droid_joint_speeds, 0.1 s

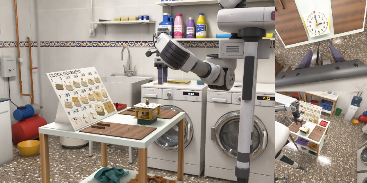R joints -72 106 58 135 55 99 112, 518 -5 211, 0 0 -100, -3 -100 0, 60. Torso joints 623. Base. Camera 53 1456 403, 37 -91 -16, -93 -38 0

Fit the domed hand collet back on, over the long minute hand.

done
